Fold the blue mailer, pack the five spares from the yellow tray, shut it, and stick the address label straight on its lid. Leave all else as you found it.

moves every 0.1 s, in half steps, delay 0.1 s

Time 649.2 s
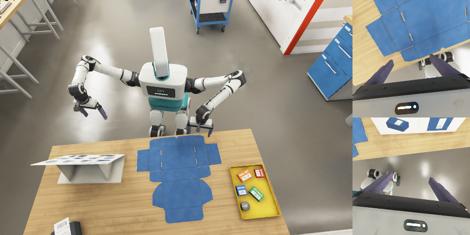C557 R360735403500600500401500517128e349684475 L532762382500600500402500517128e587683432

hold
E491497
E467490
E434481
E402471
E378464
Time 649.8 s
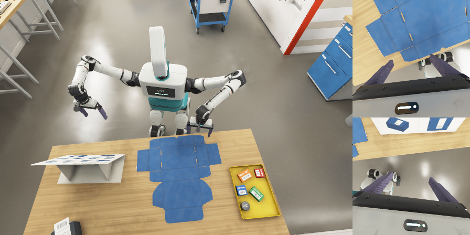C557 R360735403500600500401500517128e349684475 L532762382500600500402500517128e587683432

E366460
E370462
E388467
E419476
hold
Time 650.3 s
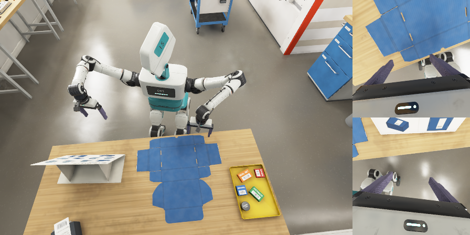C557 R360735403500600500401500517128e349684475 L532762382500600500402500517128e587683432

hold
hold
hold
hold
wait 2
R500496500 L500496500
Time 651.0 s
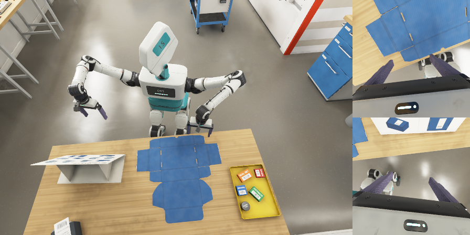C557 R360735403500600500401500517128e349684475 L532762382500600500402500517128e587683432

R500486500e500486500 L500486500e500486500
R500470500e500468500 L500470500e500468500
R500460500e500458500 L500460500e500458500
R500462500e500462500 L500462500e500460500
R500474500e499472501 L500474500e501472499
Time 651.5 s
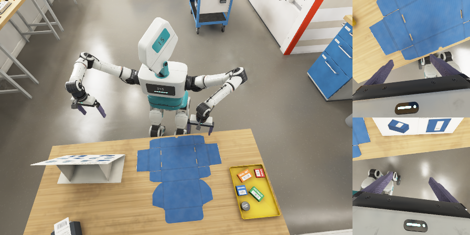C557 R360728403500600500401500517128e349678475 L532755382500600500402500517128e587677432

hold
hold
hold
hold
hold
B500500497
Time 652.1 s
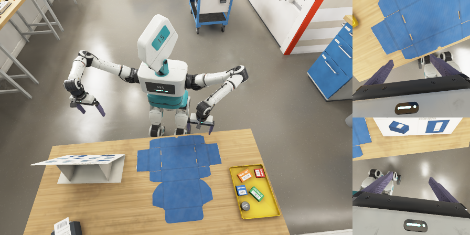C557 R360726403500600500401500517128e349675475 L532753382500600500402500517128e587674432

B500500490
B500500480
R499500501 B500500470
L499500499 B500500461
R499500501 B500500452
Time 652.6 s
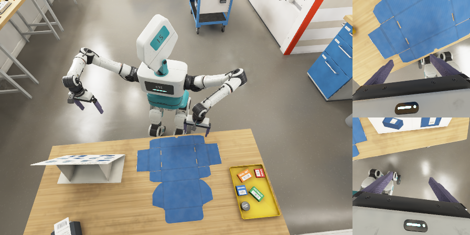C557 R355726411500600500403500524128e349674482 L525753378500600500403500524128e584674425

B500500445
R499500502 B500500438
L497498500 B500500432
B500500428
B500500424
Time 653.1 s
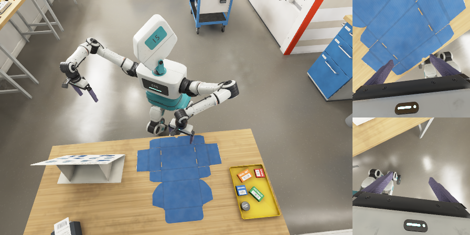C557 R341726440500600500411500546128e351675510 L499753369500600500411500546128e569673403

B500500421
B500500420
B500500420
B500500420
B500500422
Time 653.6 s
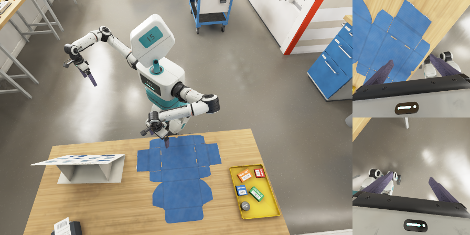C557 R334726482500600500429500570128e364675545 L464753367500600500429500570128e540673379

B500500426
B500500431
B500500436
B500500442
B500500450
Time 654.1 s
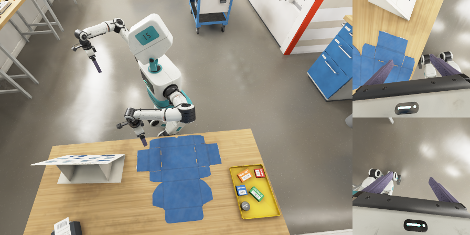C557 R338726519500600500450500586128e384675572 L433753374500600500450500586128e509673365

B500500458
L502502498 B500500466
R500500498 B500500475
L502500500 B500500486
R499500496 B499500495
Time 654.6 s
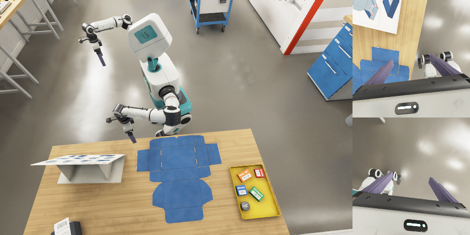C557 R344726536500600500461500592128e399675585 L419753380500600500462500592128e491674361

B491500499
B477500500
B462500500
B450500500
R502498502 B443500500
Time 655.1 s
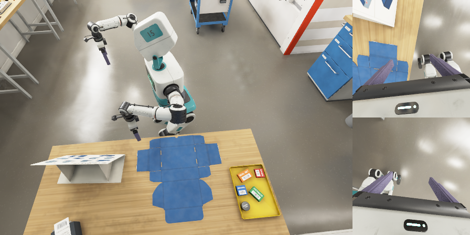C557 R355726541500600500462500592128e408674588 L429753385500600500462500592128e498674364

B442500500
B445500500
L500500498 B453500500
B464500500
B478500500
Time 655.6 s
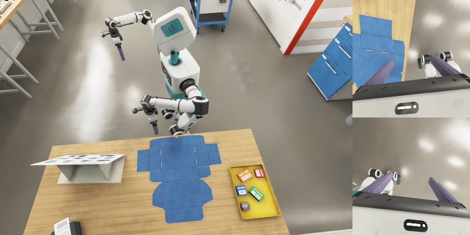C557 R382726552500600500462500592128e435674600 L456753396500600500462500592128e526674375

B492500501
B501500506
B502500513
B501500521
B499500529
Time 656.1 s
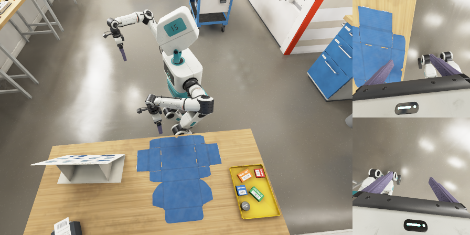C557 R383726550500600500459500591128e438674600 L462753395500600500459500591128e533674378

R500500498 L502500500 B499500537
B499500545
B500500551
B500500557
B500500563
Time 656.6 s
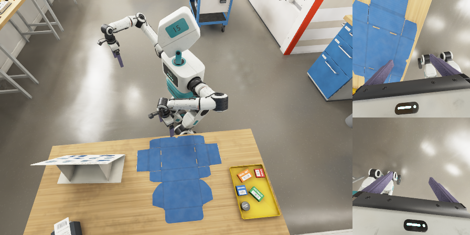C557 R377726528500600500445500584128e424674588 L480753388500600500445500584128e552674382

R500500498 B500500569
L502500500 B500500573
B500500576
B500500578
B500500581
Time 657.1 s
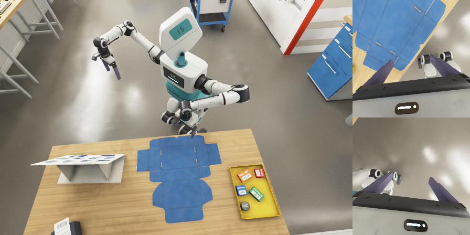C557 R375726489500600500425500566128e405674561 L512753383500600500425500566128e582674396

B500500582
B500500583
B500500582
B500500581
B500500579
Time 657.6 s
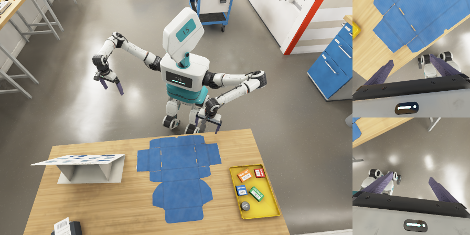C557 R386726447500600500408500539128e392674524 L548753388500600500408500539128e611674421

B500500576
B500500572
B500500567
B500500562
B500500557
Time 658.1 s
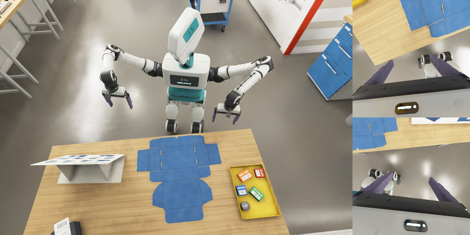C557 R405726414500600500401500513128e390674489 L578753401500600500401500513128e630674451

B500500551
R498500501 B500500544
L499500498 B500500536
B500500528
B500500520
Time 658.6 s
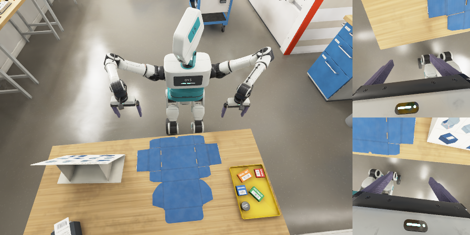C557 R422726397500600500400500496128e394674466 L594753413500600500400500496128e637674473

R498500501 B500500513
L499500498
R498500501
hold
hold
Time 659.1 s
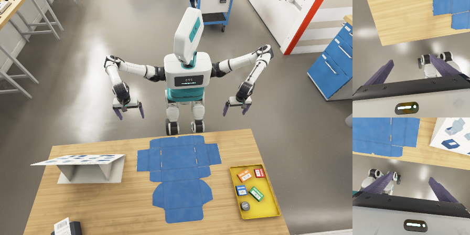C557 R425726394500600500400500493128e396674462 L596753416500600500400500493128e638674478

hold
E503502
E521512
E551529
E583548
E604560
E606561
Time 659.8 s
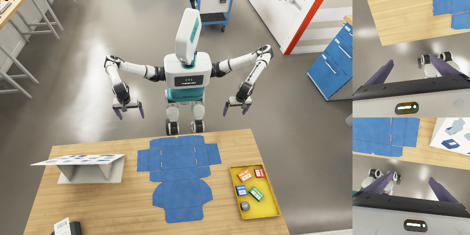C557 R425726394500600500400500493128e396674462 L596753416500600500400500493128e637674478

E589551
E557532
hold
hold
hold
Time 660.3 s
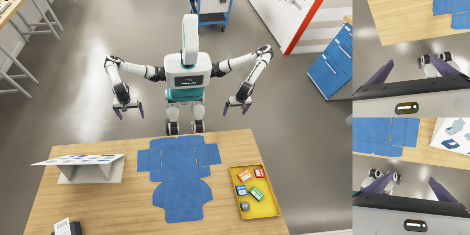C557 R425726394500600500400500493128e396674462 L597753416500600500400500493128e637674478

hold
hold
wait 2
Re506490504
Re511480509
R500500500500500500460e513478511 L500500500500500500460
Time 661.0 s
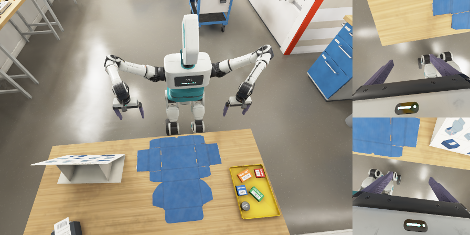C557 R425726394500600500400500493128e397672463 L596753416500600500400500493128e637674478

R492508523510524495460e505490514 L524494504496484498460
R480522557525564488460e486510523 L562486507490460493460
R478528577532588480500e470526532 L577484512486448493460
R484526575536592477460 L575486514484448493460
R496524560534590470460 L563492511486452497460
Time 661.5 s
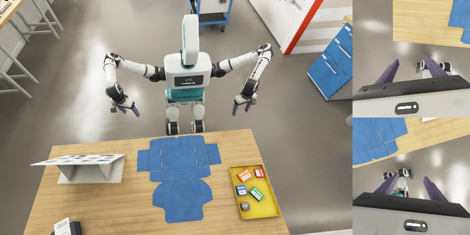C557 R421731406515598514409508541088e394674468 L609751417504600493407502464088e641677486

R507522541533588466460 L552498508486458501460
R521520518531586460460e463562539 L538502507488466505460
R531516494527582456460e467566540 L526504502487474507460
R539512465522580447467e467578536 L512508495489484511473
R547506439520576441500 L497512490489494513500
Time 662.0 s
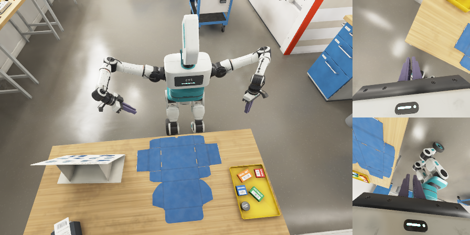C557 R426736411561579509472511595002e384690479 L620750419504598482423491437000e648691498

R549496411519572433500 L483512483489504515500
R547484385517572429500 L474512476489514517500
R540476363520570425500 L462510469487522519500
R534470346522568421500 L451506464484528521500
R524470333528566420500 L445502458482534521500
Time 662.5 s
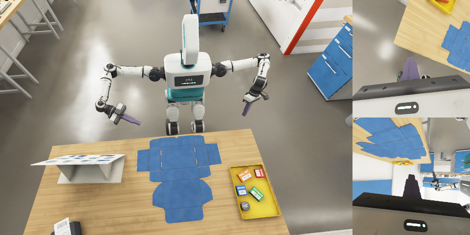C557 R438732382590528466539486591000e379705481 L613753413485595471420471447000e652705500

R519476329534564420500 L441498453480538521500
R517486329542560421500 L436496447478540520500
R517500333548556421500 L434492441474540520500
R522520343556552424500 L433492437473540518500
R529538360564548427500 L433492435473538516500
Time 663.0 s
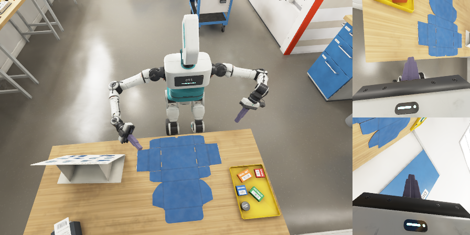C557 R444729337564491423544422545000e382732464 L596752399455582464415448487000e653728487

R537554380569544431500 L431494431475534516500
R543568403573540435500e543472407 L433496427479530514500
R541578429575540439500e549474413 L434504423481524511500
R544590453578540444500e552474422 L432512421485520507500
R534586476578542448500e553480432 L430522419492514501500
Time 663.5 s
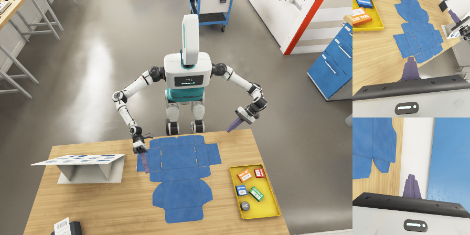C557 R455746310532520407489404475000e394733439 L577752379435568466424439522000e643746464

R522578498576546450500e552486442 L428532416496510496500
R505570516574552451500 L428542416503506490500
R490558529570558453500 L432550419507500482500
R475544540568566455500 L440554421510492475500
R462528549563572457500 L450554422513486467500
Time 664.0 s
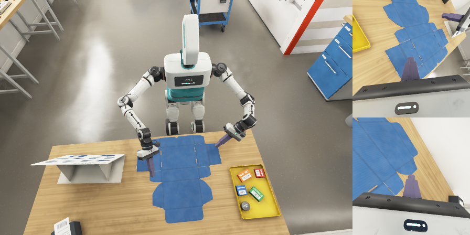C557 R458765313513568428430455444000e407729424 L558762357439574472421445527000e624748440

R455512559559578460500 L466548421511478457500
R451500567557582464500e526468480 L482536422506470448500
R453494537542564475500 L506510420498464444500
R455498485519530489500 L526480418489456439500
R468504466 L529472438487464453500
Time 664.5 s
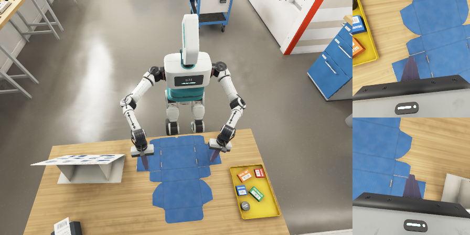C557 R446767324504593462400500491000e415723418 L552770336484594468401484503000e599734421

R484502479 L518482471492482477500
hold
hold
hold
hold
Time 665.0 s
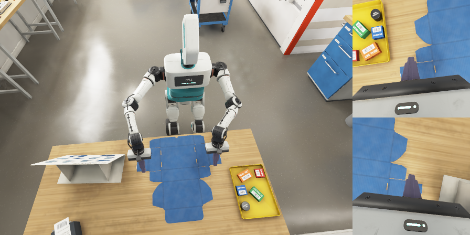C557 R443767320503593463400500491000e419721416 L555767330503593463400500492000e589726417

hold
L500500500
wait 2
R500532500 L500532500
R500564500 L500562500
R500576498 L502576500
R500568500 L500568502
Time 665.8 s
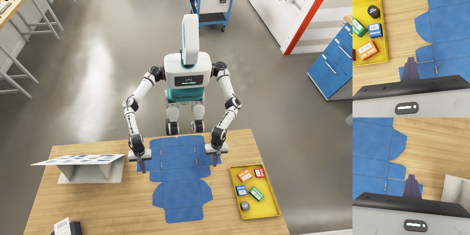C557 R443774320503593463400500492000e419725416 L555774330503593463400500492000e590730418

R500554500 L500556502e508524507
R502540502 L500540500
R509522511 L491522507
R518506521 L484508521
R531506538e477504514 L499508538
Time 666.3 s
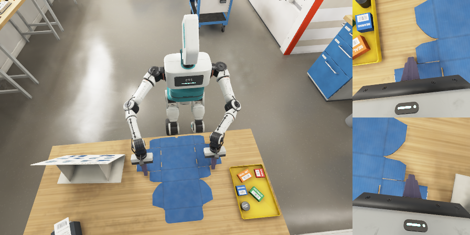C557 R444786321503592461400499492000e417731418 L554786331503592462400500491000e592736419

R542506553e470502520 L522508552
R548506560 L540508559
R552506560 L544508559
R552506560 L546508558
R552506560 L544508557
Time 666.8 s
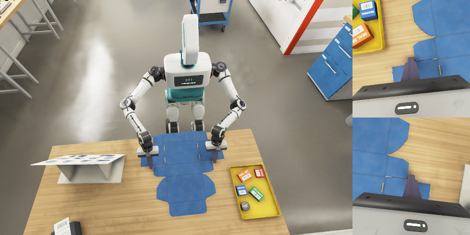C557 R452786333502592461400499492000e411732422 L560786342504593462400500492000e604741424

R554506560 L546508560
R554506560 L544508559
R552506560 L544508559
R554506562 L542508559
R554506560 L542508559e553500544
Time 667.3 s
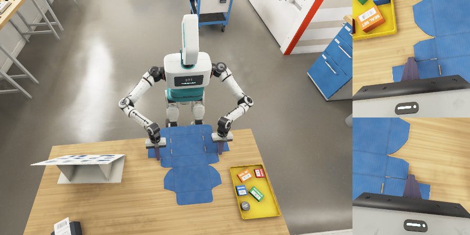C557 R463786348502592462400499492000e408734425 L571786357503592461400500492000e620744434

R550506558e502500498 L542508555
R533506539 L529508536
R519506517 L513508519
R510506507
hold
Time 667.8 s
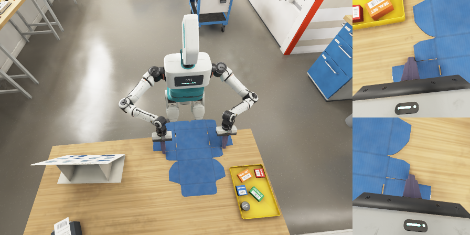C557 R472786358502592461400499492000e408734425 L579786367502592461400499492000e629744443

R506502502504500498540 L504504502
R498478494502500498540 L511484493504500504500
R497452490500496498540 L515464483503500510500
R529454512490488495540 L510464477503500518500
R573472546481480493540 L500484478504500526500
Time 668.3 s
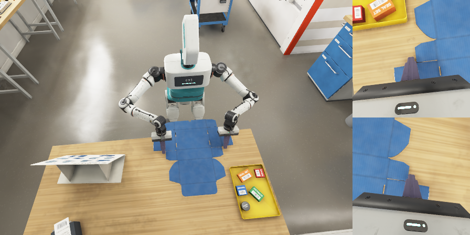C557 R472781357503592462400500491008e408732424 L581783365499593463400496492000e630742442

R596486563476474494540 L496496476505498535500
R599486566476472494540 L494500475505498540500
R599486566477472492540e515512491 L492502473505500542500
R599484566477474490540e523512486 L492502473505500542500
R597484565477474492500e534518480 L490500473505498542500
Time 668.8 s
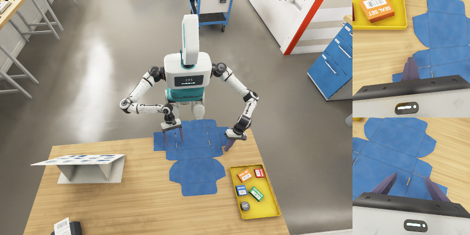C557 R495776372519582446405501468108e410735423 L579781358470590468407465490000e631744444

R597490565477474492500e544526479 L490500473505498542500
R600506558473476488500e547542485 L492498473505498542500
R599522549471480484500e551558494 L494500473505498542500
R587532539473484482500e544564503 L494500475505498540500
R570538529477488484500e533562511 L494502477503500536500
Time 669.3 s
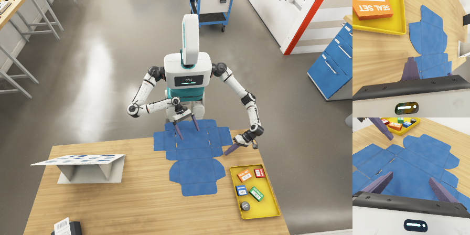C557 R522776388540564434414500448128e422744419 L577780351436572472429431486000e627749443

R539544517485494491500e517548515 L492514479504500532500
R514544507492498495500 L489522481504498526500
R502528500484498497500 L493518489503498514500
R498512500472498498500
R496512502466500501500 L500502498500500500500
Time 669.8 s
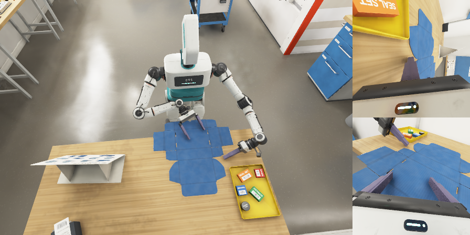C557 R532784392549548427417499444128e426756423 L575784346420553473450415483000e620752439

R496512500466502503500e507526515
R494512500469502506500
R494512498475502506500 L496500500
R494514496488502505500 L470500498500506500500
L444502494500512500500
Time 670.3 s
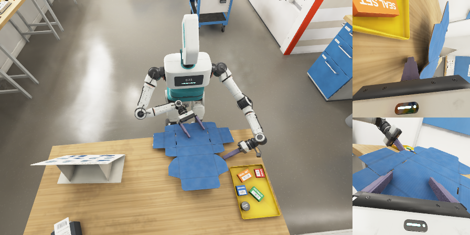C557 R532783394551521417417484446128e426763428 L575784346419553473450415483000e620752438

R494516494501504508500 L426502492500514500500
L422500492500512500500
L430502495500510500500
R495516492506502506500 L442498494500506502500
R495518490519502507500 L467484485497506510500
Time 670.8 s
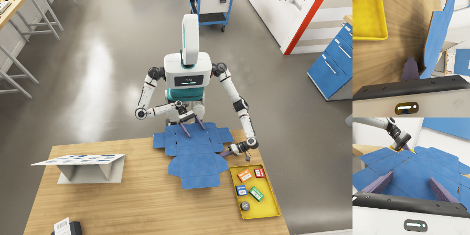C557 R532783394551519416417483446128e427764428 L557784345417553483448415489000e610751432

R493522487533504511500 L487470483496508522500
R493526487541502511500e502470478 L495464490494506528500
R495530492546502507500e500464476 L492468499494502526500
R494534496548502506500 L493466510496504524500
R498536500544500503500 L493458518498506524500
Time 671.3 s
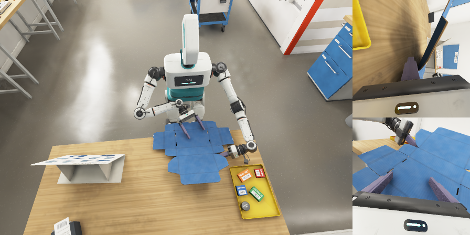C557 R532783392549542423418493444128e427758424 L551777343408536485464407495000e604749428

R498534502532500500500 L489452535498510524500
L486448551498512522500
R494530504 L485452563499510518500e535548547
L485464569501504512500
L486478575
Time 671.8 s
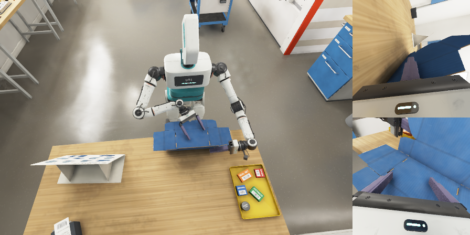C557 R532784392548554431418500443128e427754421 L549764354402516492484401499000e609757434

L488488577
L488500577500502496500
L488512575501502492500
L489522567501502490500
L490530557501502486500
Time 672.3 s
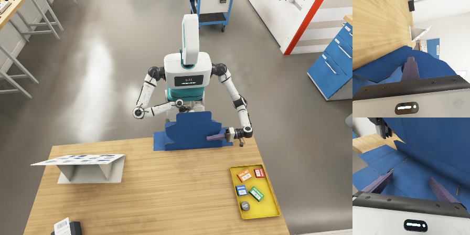C557 R532784392548554431418500443128e427754421 L546762374402518492482402499000e619768452

L492536550501502482500
L495540544503502482500
L498528528
L501516508
L506488468501504508500
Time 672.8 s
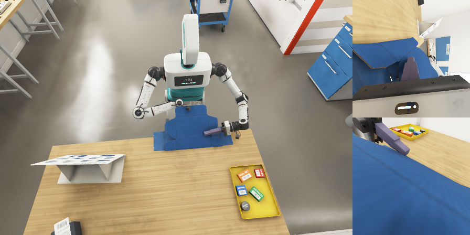C557 R532784392548553430418500443128e427755422 L544769386405529490471404498000e625770462

L515464429501504518500
L524460399499502516500
L528476394
L534502396500500494500
L544524401501498482500
